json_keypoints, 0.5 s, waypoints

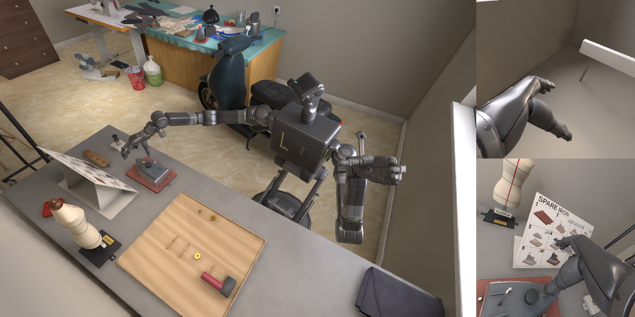R 604 -603 192, 34 -2 -94, 89 -31 33, 96, tips 15 -12 123, 24 106 124, 6 106 125, -10 40 66, -21 39 60. L 412 308 663, 84 -32 44, 0 -81 -59, 96, tips 15 12 123, 21 -106 124, 4 -106 125, -13 -107 122, -28 -104 102. Base. Camera 912 303 1088, -53 -42 -74, -65 76 3
{"right": {"points": [562.7, -601.1, 304.3, 552.3, -585.3, 172.4, 655.7, -621.2, 211.0], "thumb": [15.0, -12.2, 123.0], "index": [23.7, 106.0, 124.2], "middle": [6.3, 106.0, 125.3], "ring": [-9.9, 40.0, 66.3], "little": [-21.3, 39.2, 60.0]}, "left": {"points": [311.0, 346.8, 610.5, 411.5, 261.3, 629.4, 411.7, 355.2, 697.5], "thumb": [15.0, 12.0, 123.1], "index": [21.1, -105.7, 124.2], "middle": [4.0, -106.2, 125.3], "ring": [-12.6, -106.9, 121.5], "little": [-28.1, -104.4, 102.2]}, "base": [0.0, 0.0, 0.000]}

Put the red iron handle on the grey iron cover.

{"right": {"points": [562.6, -600.9, 304.8, 552.1, -585.1, 172.9, 655.4, -621.0, 211.3], "thumb": [15.0, -11.8, 123.0], "index": [23.9, 106.1, 123.9], "middle": [5.9, 105.4, 124.7], "ring": [-9.9, 39.6, 66.3], "little": [-21.0, 39.2, 60.0]}, "left": {"points": [310.7, 347.0, 610.4, 411.2, 261.5, 629.4, 411.4, 355.5, 697.4]}, "base": [1.0, -1.4, 0.216]}
